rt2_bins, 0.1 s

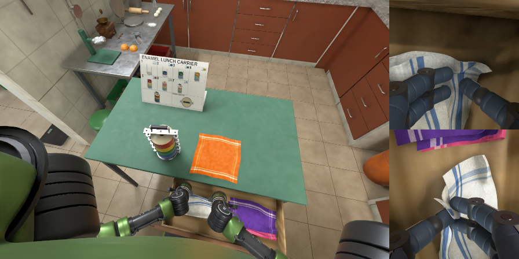R 230 -68 767, 0 0 -100, -100 0 0, 0, tips 0 -6 144, 12 4 146, -12 2 145. L 248 96 721, -1 0 -100, 100 0 -1, 7, tips 0 14 144, 12 -10 146, -12 -10 146. Base. Camera 97 14 1670, 52 11 -85, 21 -98 0

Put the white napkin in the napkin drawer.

0 128 128 128 128 128 128 254 128 128 128 128 128 128 128 128 128 128 128 130 128 128 128 220 128 130 128 128 125 128 128 125 128 128 128 128
